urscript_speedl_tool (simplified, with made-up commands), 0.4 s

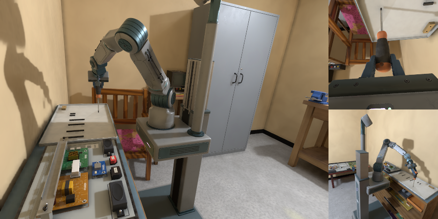R -392 229 1109, -26 71 66, -93 1 -37, 32. Base. Camera 417, 3 30 95, 100 -9 0

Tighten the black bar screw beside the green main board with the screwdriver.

speedl(in_tool([0.007, 0.001, 0.005, 0.00, 0.00, 0.01]), a=5)
rq_move(185)
set_base([0.000, 0.000, 0.000])
